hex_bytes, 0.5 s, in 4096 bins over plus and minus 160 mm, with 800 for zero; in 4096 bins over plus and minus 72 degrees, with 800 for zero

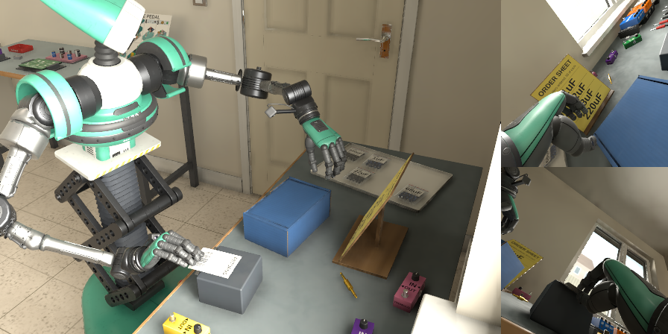R -153 722 858, 91 17 -38, 15 -99 -7, 1, tips 15 37 124, 21 53 126, 4 53 126, -13 53 122, -27 54 109. L 163 646 1099, 8 99 -13, -53 15 84, 46, tips 15 -16 124, 21 -77 125, 4 -77 125, -12 -78 121, -27 -80 109. Base. Camera 1598, -2 49 87, 100 4 0

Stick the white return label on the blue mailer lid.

7F88207B8800800800FFF8128747DD8017BE7EA8028037EB8097EB7FD8007C78007FE80180480080080084F800800800800800800800800800800800800800800800800800800
